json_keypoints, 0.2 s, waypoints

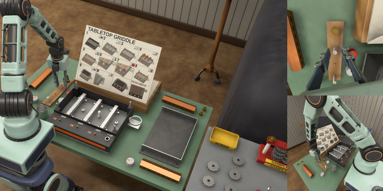R 466 101 42, -1 0 -100, 22 -98 0, 34. Base. Camera -604 -692 1241, 69 20 -70, 35 -93 8
{"arm": {"points": [466.9, 101.1, 162.3, 460.3, 127.2, 42.3, 472.2, 74.4, 42.3]}, "base": [0.0, 0.0, 0.000]}

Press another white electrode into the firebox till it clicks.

{"arm": {"points": [466.2, 101.4, 155.7, 463.2, 114.5, 35.7, 469.4, 87.3, 35.8]}}
